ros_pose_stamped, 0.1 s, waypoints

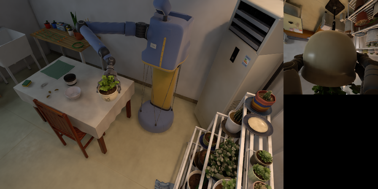R 806 -93 1266, 80 50 -33, -52 85 1, 132, tips 0 -80 178, 15 75 178, -15 74 178. Base. Camera 1451 558 2140, -60 -34 -72, -50 86 2
pose: {position: {x: 0.8058, y: -0.0932, z: 1.2660}, orientation: {x: -0.220, y: 0.786, z: 0.160, w: 0.556}}
gripper: {position: 0.1318}
thumb: {thumb_x: 0.0000, thumb_y: -0.0798, thumb_z: 0.1777}
index: {index_x: 0.0152, index_y: 0.0752, index_z: 0.1781}
middle: {middle_x: -0.0152, middle_y: 0.0739, middle_z: 0.1782}
base: {forward: 0.0000, left: 0.0000, turn_left: 0.000}

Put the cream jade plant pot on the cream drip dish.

pose: {position: {x: 0.8050, y: -0.0930, z: 1.2682}, orientation: {x: -0.222, y: 0.784, z: 0.159, w: 0.558}}
gripper: {position: 0.1171}
thumb: {thumb_x: 0.0000, thumb_y: -0.0478, thumb_z: 0.1807}
index: {index_x: 0.0152, index_y: 0.0442, index_z: 0.1801}
middle: {middle_x: -0.0152, middle_y: 0.0457, middle_z: 0.1799}
base: {forward: 0.0061, left: -0.0019, turn_left: 0.039}
